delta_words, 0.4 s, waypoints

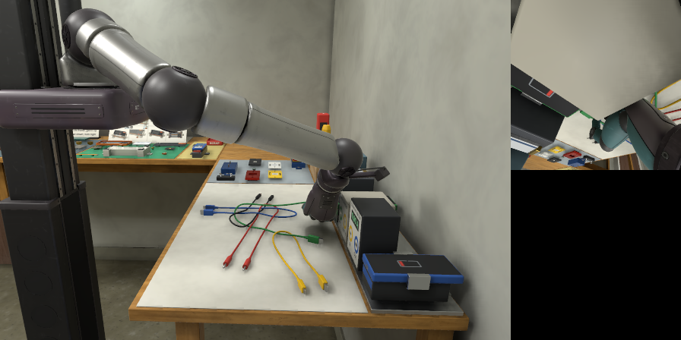R 163 330 871, -10 24 96, -7 97 -25, 0, tips 16 38 107, 20 52 109, 7 45 62, -10 43 56, -22 42 51. Base. Camera 377, 0 27 96, 100 0 0

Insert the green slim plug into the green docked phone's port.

R right 8 tipaway 0t502510494i501490493m500499501r500500500l500500500 B500501500
